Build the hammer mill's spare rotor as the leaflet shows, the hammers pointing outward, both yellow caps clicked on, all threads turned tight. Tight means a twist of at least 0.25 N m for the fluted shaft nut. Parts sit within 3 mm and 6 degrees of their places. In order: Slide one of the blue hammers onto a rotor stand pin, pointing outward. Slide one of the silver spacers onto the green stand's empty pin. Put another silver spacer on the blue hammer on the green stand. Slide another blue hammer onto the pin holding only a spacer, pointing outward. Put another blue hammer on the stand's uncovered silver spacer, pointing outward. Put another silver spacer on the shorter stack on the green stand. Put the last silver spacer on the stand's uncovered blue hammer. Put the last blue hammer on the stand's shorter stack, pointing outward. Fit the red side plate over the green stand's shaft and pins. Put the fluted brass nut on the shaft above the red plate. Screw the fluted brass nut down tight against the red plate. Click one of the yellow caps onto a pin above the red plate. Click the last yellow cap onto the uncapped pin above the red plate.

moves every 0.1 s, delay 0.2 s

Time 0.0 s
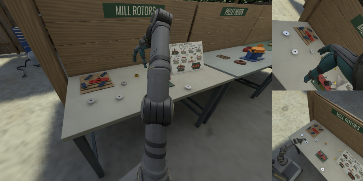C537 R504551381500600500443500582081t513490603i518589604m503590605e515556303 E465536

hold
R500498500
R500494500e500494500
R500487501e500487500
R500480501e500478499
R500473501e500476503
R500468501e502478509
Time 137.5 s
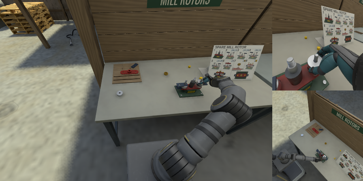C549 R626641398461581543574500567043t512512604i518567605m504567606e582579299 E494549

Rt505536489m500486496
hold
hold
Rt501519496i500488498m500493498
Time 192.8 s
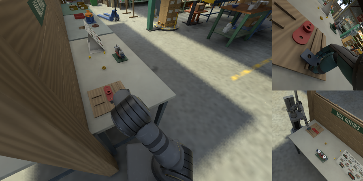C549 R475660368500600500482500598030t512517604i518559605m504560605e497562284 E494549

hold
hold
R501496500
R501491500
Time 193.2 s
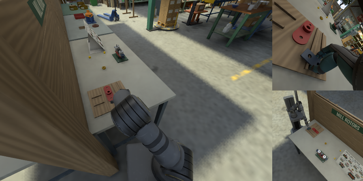C549 R475660368500600500482500598029t513517604i516559605m503559605e497562284 E494549

R502482501
R505473503501499500500
R512461508503498501500
R520452513506497501500
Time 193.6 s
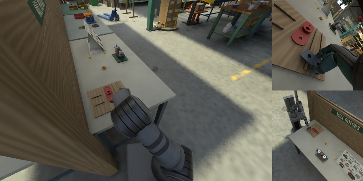C549 R475657368500600500482500598029t513517605i516559605m503559605e497561283 E494549

R531445520510496502500
R539443524513495503500
R544447527514494504500
R544453527514494504500
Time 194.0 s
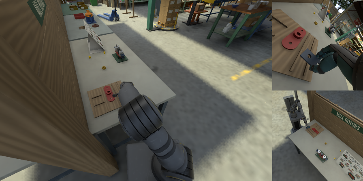C549 R480642372499600506479494597029t513517605i516559605m503559605e505555280 E494549

R542460525513494503500e551488504
R538465522512495503500t502532488m501490497e540493502
R535470520511495503500e529496500
R535472520511495503500e521498501
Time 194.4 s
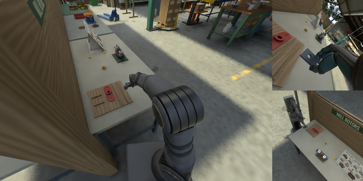C549 R494626381493597522473477594029t513517605i516559605m503559605e524548281 E494549

R544471524513494504500
R554470529516493505500
R560474532518493506500
R559481531517493506500
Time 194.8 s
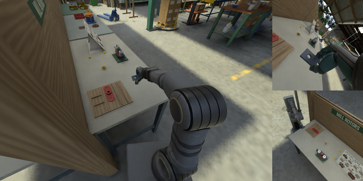C549 R506616388488594533468465588029t512517604i516559605m504559605e532547281 E494549

R547490524514494505500
R533497517510496504500
R518501509
R508501504502499501500
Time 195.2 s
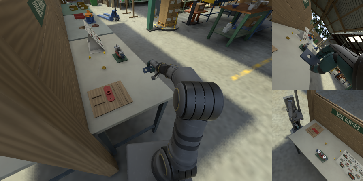C549 R525609399478585549464447577029t512517604i516559605m504559605e535549288 E494549

hold
hold
hold
hold
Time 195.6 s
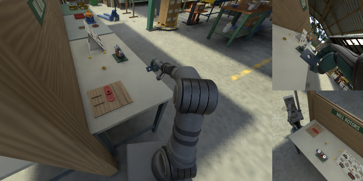C549 R529609401475582552464442573029t512517604i516559605m504559605e536550291 E494549

hold
R500500500
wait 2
R500500500 B500499501
B501496504
B502491508
B503485514
B503480519
